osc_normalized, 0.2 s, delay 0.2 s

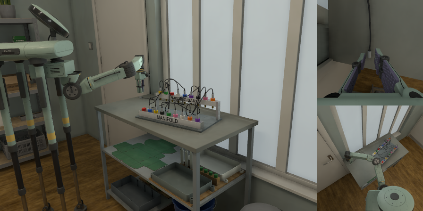R 631 441 869, 0 0 -100, -61 -79 1, 24. Base. Camera 706 -1586 1313, 3 96 -27, 100 -4 -4

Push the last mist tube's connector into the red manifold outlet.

[0.002, 0.004, -0.038, 0.000, 0.000, 0.000, 0.59, 0.000, 0.000, 0.000]
